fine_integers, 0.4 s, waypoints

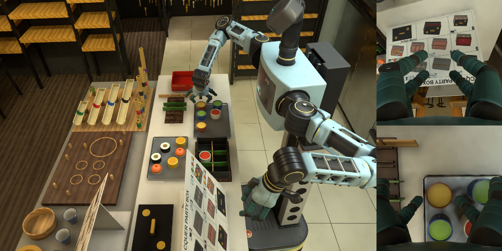R 324 -369 873, -6 -42 -91, -99 14 0, 112, tips 18 -79 124, 19 80 124, -19 35 132, -19 -36 132. L 298 480 1121, 32 -12 -94, 35 94 0, 34, tips 19 25 131, 19 -25 131, -19 -25 131, -19 25 131. Base. Camera 490 948 1898, -5 -73 -68, -99 11 -5
32352,-36932,87264,18267,-20985,4071,11170,1811,-7944,12443,1857,8020,12439,-1857,3530,13150,-1857,-3623,13160,29805,48017,112058,4907,27513,-881,3351,1857,2472,13100,1857,-2499,13115,-1857,-2499,13115,-1857,2501,13114,0,0,0

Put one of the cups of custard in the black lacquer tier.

32341,-36839,85280,18271,-20988,4075,11170,1812,-7955,12436,1857,8017,12443,-1857,3544,13146,-1857,-3589,13158,29774,47987,112078,4913,27551,-890,3386,1857,2456,13077,1857,-2489,13121,-1857,-2488,13121,-1857,2490,13120,-14,1,2
